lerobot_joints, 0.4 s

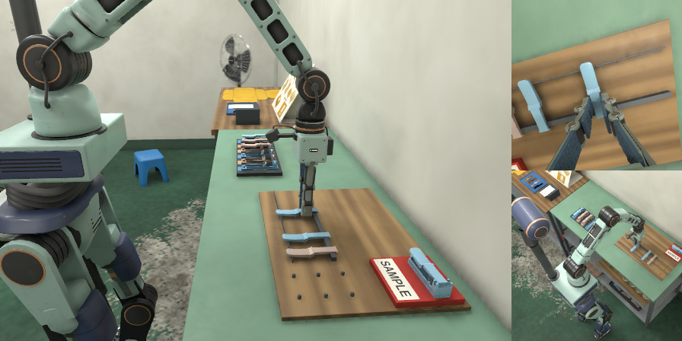R joints 3 48 0 96 0 36 -5, 551 -36 37, 0 0 -100, -2 100 0, 17. Torso joints 439. Base. Camera 394 -793 435, 5 93 -38, 100 -5 0
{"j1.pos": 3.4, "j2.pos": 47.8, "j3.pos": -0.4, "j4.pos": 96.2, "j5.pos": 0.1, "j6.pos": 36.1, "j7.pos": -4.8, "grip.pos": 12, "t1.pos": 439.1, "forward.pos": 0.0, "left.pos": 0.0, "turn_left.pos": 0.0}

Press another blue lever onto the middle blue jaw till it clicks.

{"j1.pos": 2.0, "j2.pos": 44.5, "j3.pos": -0.6, "j4.pos": 97.2, "j5.pos": 0.2, "j6.pos": 38.5, "j7.pos": -3.5, "grip.pos": 0, "t1.pos": 439.1, "forward.pos": -0.1, "left.pos": 0.1, "turn_left.pos": 0.0}
